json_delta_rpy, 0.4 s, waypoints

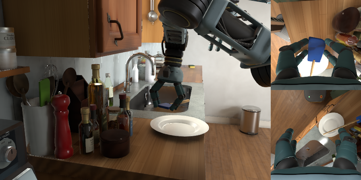R 412 14 355, 0 0 -100, 0 100 0, 112, tips 19 -66 131, 19 66 131, -19 66 131, -19 -66 131. L 380 328 168, -1 17 -99, 77 63 10, 39, tips 19 30 130, 19 -26 130, -19 -30 131, -19 29 131. Camera -243 803 397, 85 -48 -22, -49 -87 0

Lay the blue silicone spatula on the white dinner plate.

{"right": {"position": {"x": -0.1, "y": 0.3, "z": -0.1}, "rotation": {"roll": 0.1, "pitch": 0.0, "yaw": 0.0}}, "left": {"position": {"x": 45.5, "y": -55.8, "z": -86.1}, "rotation": {"roll": -8.8, "pitch": -1.2, "yaw": -0.1}, "grip": 0.23, "thumb": {"thumb_x": 0.0, "thumb_y": -2.0, "thumb_z": 0.3}, "index": {"index_x": 0.0, "index_y": 2.6, "index_z": 0.1}, "middle": {"middle_x": 0.0, "middle_y": 7.1, "middle_z": -1.1}, "ring": {"ring_x": 0.0, "ring_y": -5.4, "ring_z": -0.8}}}
